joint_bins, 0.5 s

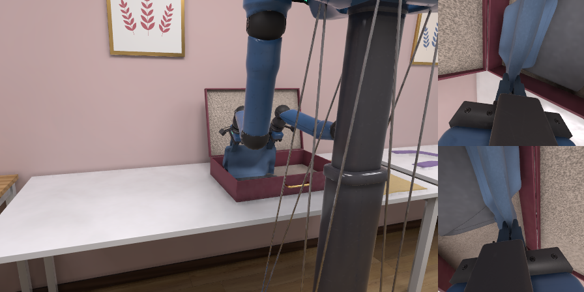R joints -18 8 95 -9 -73 -72, 580 -93 188, 51 0 -86, 86 0 51, 8. L joints -15 7 95 -8 -73 -75, 581 111 188, 51 0 -86, -86 0 -51, 12. Torso joints 817. Base. Camera -757 638 566, 92 -31 -25, -32 -95 2

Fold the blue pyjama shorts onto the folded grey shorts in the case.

128 125 128 129 130 129 16 127 125 128 127 129 129 17 128 128 128 128
